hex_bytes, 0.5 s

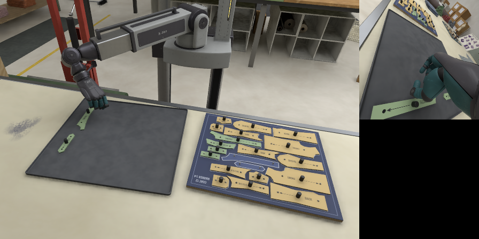R -314 644 869, 1 100 0, 77 0 -64, 8, tips 18 28 104, 18 67 105, 6 36 86, -9 32 78, -18 32 70. Base. Camera 685, 2 62 78, 100 -4 0

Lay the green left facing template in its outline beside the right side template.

6A85D68987FE7F192BE9F800800800800800800800800800800800800800800800800800800
